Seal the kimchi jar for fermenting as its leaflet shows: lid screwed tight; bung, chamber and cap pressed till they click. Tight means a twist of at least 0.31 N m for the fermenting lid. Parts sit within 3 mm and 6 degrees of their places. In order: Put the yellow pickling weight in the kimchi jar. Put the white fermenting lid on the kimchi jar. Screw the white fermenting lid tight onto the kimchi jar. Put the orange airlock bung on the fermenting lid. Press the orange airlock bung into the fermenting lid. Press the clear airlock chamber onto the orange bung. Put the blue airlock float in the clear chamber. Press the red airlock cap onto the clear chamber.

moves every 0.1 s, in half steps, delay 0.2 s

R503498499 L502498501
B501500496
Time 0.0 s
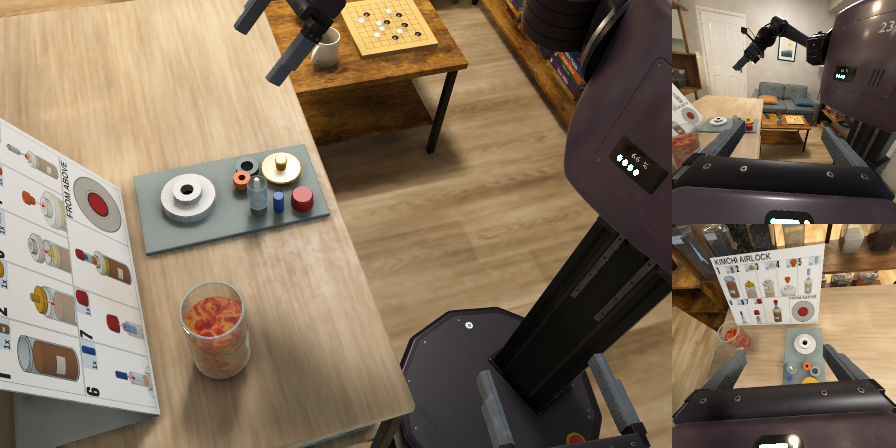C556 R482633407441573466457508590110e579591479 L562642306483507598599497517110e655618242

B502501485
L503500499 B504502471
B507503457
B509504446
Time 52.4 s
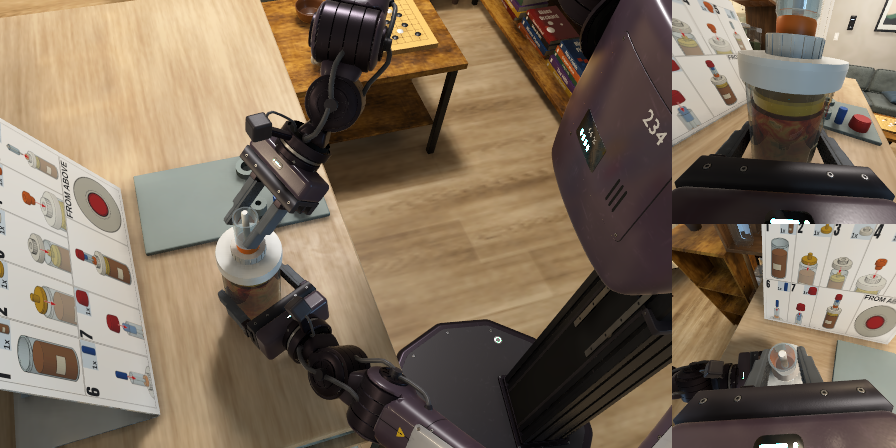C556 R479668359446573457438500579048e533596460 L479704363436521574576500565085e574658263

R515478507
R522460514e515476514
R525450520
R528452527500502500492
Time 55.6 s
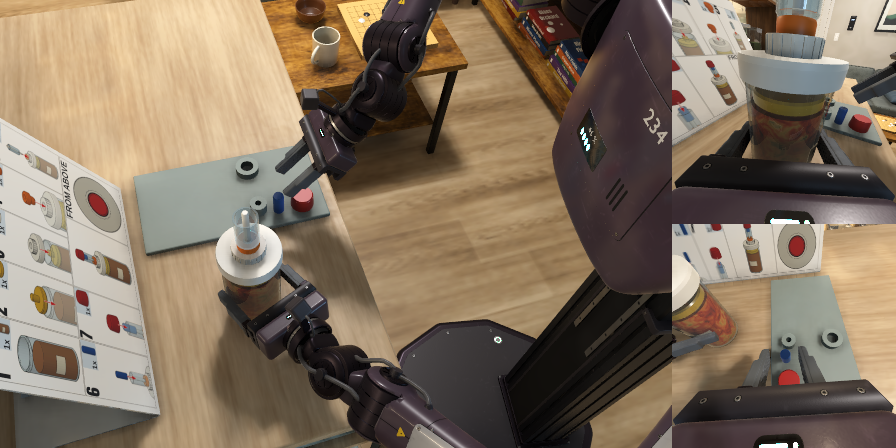C556 R490700404436573478469500595040e559610482 L479704363436521574576500565085e574658263

R492524495
R498510496
hold
hold
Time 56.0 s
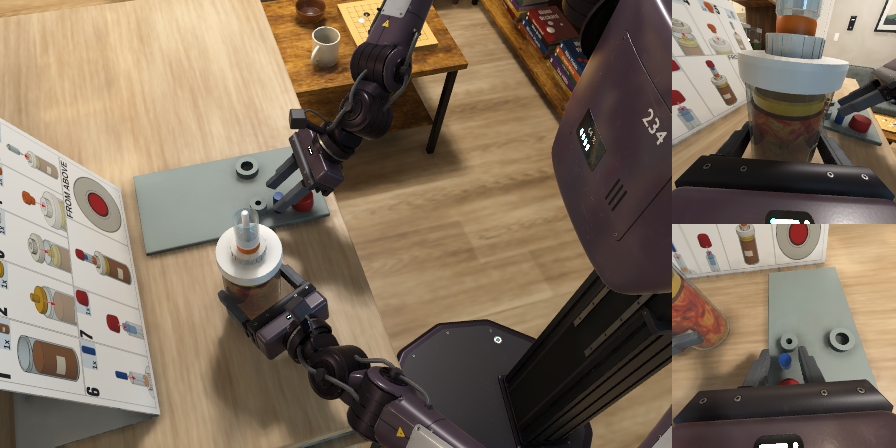C556 R487707403436573478469500595030e554612479 L479704363436521574576500565085e574658263

hold
hold
R503498499499500502496
hold
hold
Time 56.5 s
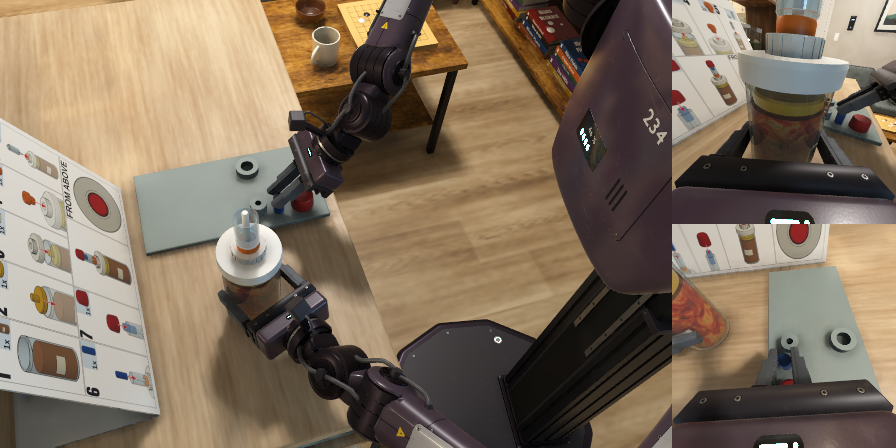C556 R487707403435573478469501595018e555612479 L479704363436521574576500565085e574658263

hold
R503472499
R502444497
R503430480501496498500
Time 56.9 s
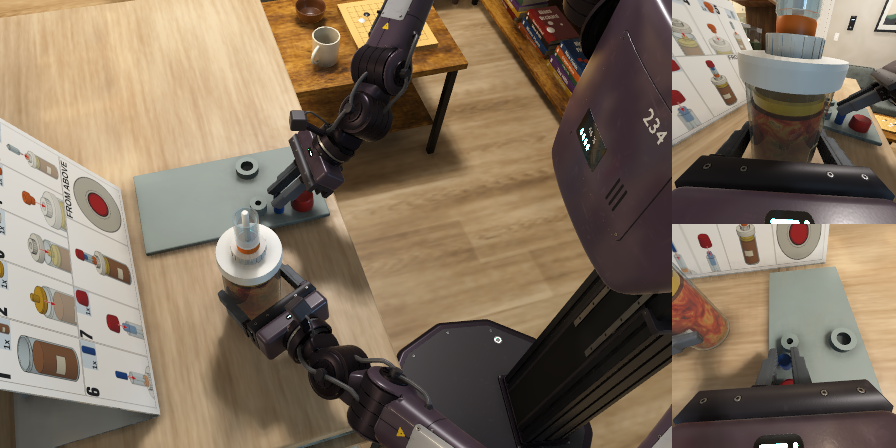C556 R487707403435573478469501595018e556612480 L479704363436521574576500565085e574658263

R502422463500490500500
R500418451502486501500e483474494
R502416444502486501500e472472485
R501414442500486500500e467470482
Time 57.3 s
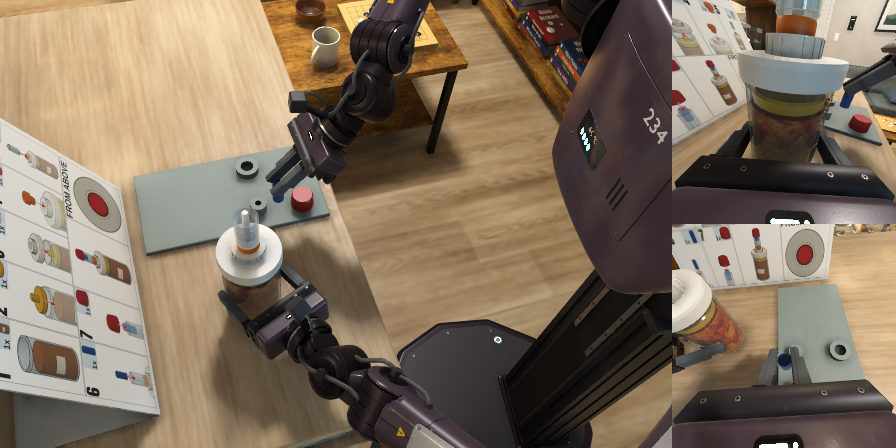C556 R487691397436573475464501593018e557607481 L479704363436520574576500565085e574658263

R501416442500484500500
R502416440500484500500
R504414441501486498500
R503414443501486498500
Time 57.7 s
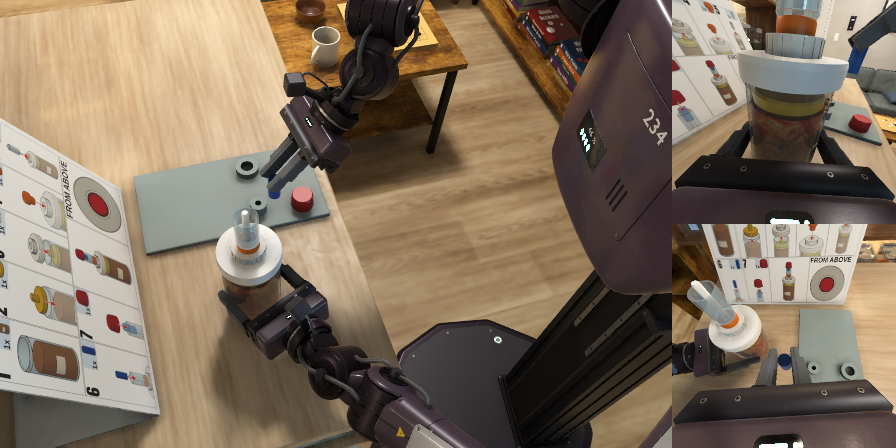C556 R486672384439573468453500588018e550600477 L479704363436520574576500565085e574658263

R503416443500484500500
R502418444500486500500
R501426449500486500500e473458467
R503456462500490500500
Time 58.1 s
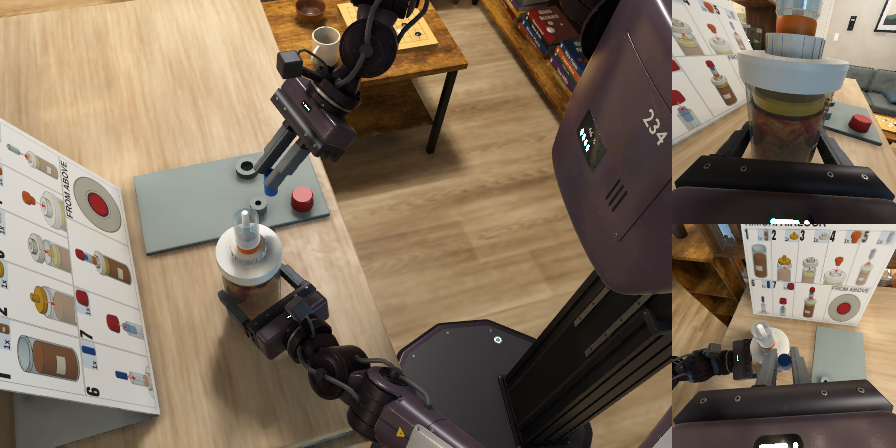C556 R487653371444573461443500582018e542592470 L479704363436520574576500565085e574658263

R504486479500494500500
R504500490
hold
hold
